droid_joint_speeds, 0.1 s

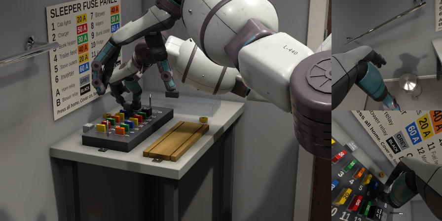R joints 32 15 8 82 -20 -76 8, 732 -542 888, -16 -37 -91, 89 -46 3, 8, tips 22 39 152, 23 79 154, 9 56 78. L joints 68 28 -61 109 34 -95 62, 681 5 1099, 0 0 -100, -100 0 0, 119, tips 21 13 152, 30 -130 154, 6 -130 154. Torso joints 568. Base. Camera 625 1117 1408, 0 -95 -31, -100 1 -1

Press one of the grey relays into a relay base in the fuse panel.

[0.01, 0.00, 0.00, -0.01, 0.00, 0.00, 0.00, 1.00, 0.000, 0.000, 0.000, 0.000, 0.000, 0.000, 0.000, 0.000, 0.000, 0.00, 0.00, 0.00, -0.01, 0.00, 0.01, 0.00, 0.00, 0.000, 0.000, 0.000, 0.000, 0.000, 0.000, 0.000, 0.000, 0.000, 0.001, 0.000, 0.000, 0.00]
